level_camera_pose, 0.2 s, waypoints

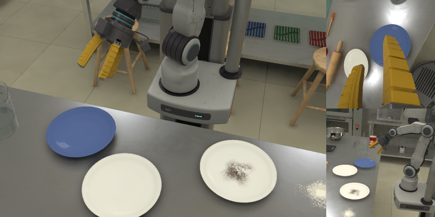R -176 575 740, -46 74 -49, -38 33 86, 71. Camera 755, 0 69 72, 100 0 0
R456644435454574451462533586071

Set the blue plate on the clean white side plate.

R456649435455574451461533586071
